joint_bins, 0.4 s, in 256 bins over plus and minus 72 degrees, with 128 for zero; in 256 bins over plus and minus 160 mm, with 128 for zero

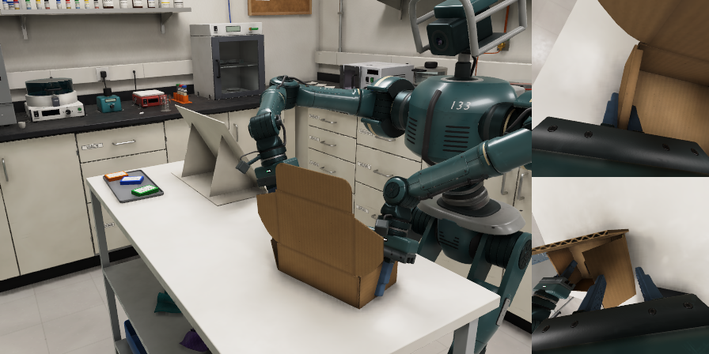R joints 102 35 -106 85 -62 69 -145, 513 -112 125, -5 36 -93, 13 -92 -36, 52. L joints 106 28 -127 112 -115 60 -79, 475 129 18, 40 6 -92, 15 -99 0, 9. Torso joints 377. Base. Camera 1144 685 555, -55 -77 -32, -81 59 -3

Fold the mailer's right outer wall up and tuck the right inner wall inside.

120 127 130 128 129 120 127 145 128 128 128 128 128 128 128 4 128 128 128 128
